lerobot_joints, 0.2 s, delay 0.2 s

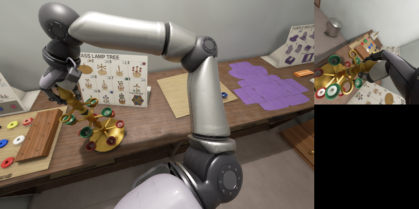R joints 124 28 88 94 -55 -65 -6, 426 84 304, -1 -2 -100, 27 96 -2, 23, tips 11 22 104, 19 58 105, 6 58 105, -8 34 53. Torso joints 694. Base. Head -31 54. Camera 114 -39 557, 50 -30 -81, -51 -86 0
{"j1.pos": 124.2, "j2.pos": 27.9, "j3.pos": 87.5, "j4.pos": 94.3, "j5.pos": -54.7, "j6.pos": -65.2, "j7.pos": -6.3, "grip.pos": 29, "thumb_x.pos": 11.1, "thumb_y.pos": 21.9, "thumb_z.pos": 103.8, "index_x.pos": 19.5, "index_y.pos": 58.2, "index_z.pos": 104.9, "middle_x.pos": 5.6, "middle_y.pos": 57.7, "middle_z.pos": 105.0, "ring_x.pos": -8.2, "ring_y.pos": 33.8, "ring_z.pos": 52.6, "t1.pos": 694.0, "forward.pos": 0.0, "left.pos": 0.0, "turn_left.pos": 0.0, "pan.pos": -30.8, "tilt.pos": 53.9}

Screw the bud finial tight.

{"j1.pos": 148.1, "j2.pos": 18.9, "j3.pos": 69.7, "j4.pos": 103.7, "j5.pos": -69.5, "j6.pos": -64.4, "j7.pos": 64.7, "grip.pos": 10, "thumb_x.pos": 15.6, "thumb_y.pos": 37.0, "thumb_z.pos": 99.8, "index_x.pos": 18.4, "index_y.pos": 50.9, "index_z.pos": 103.8, "middle_x.pos": 5.3, "middle_y.pos": 47.8, "middle_z.pos": 102.0, "ring_x.pos": -8.2, "ring_y.pos": 33.8, "ring_z.pos": 49.6, "t1.pos": 694.0, "forward.pos": -0.1, "left.pos": -0.2, "turn_left.pos": 0.0, "pan.pos": -30.8, "tilt.pos": 53.9}
